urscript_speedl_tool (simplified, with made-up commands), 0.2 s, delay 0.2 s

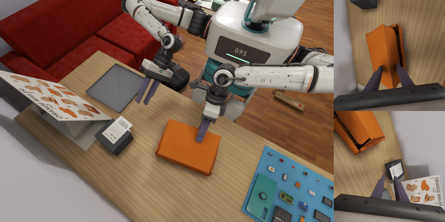R -107 579 364, -47 69 -55, -71 -66 -22, 30. L 134 608 223, -16 91 -39, 33 42 84, 50. Base. Camera 735, 0 88 48, 100 0 0

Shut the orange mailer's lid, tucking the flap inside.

right: speedl(in_tool([-0.036, -0.022, 0.183, -0.62, 0.11, -0.61]), a=5)
right: rq_move(196)
left: speedl(in_tool([-0.001, 0.022, 0.034, -0.79, -0.02, 0.00]), a=5)
left: rq_move(158)
set_base([0.000, 0.000, 0.00])
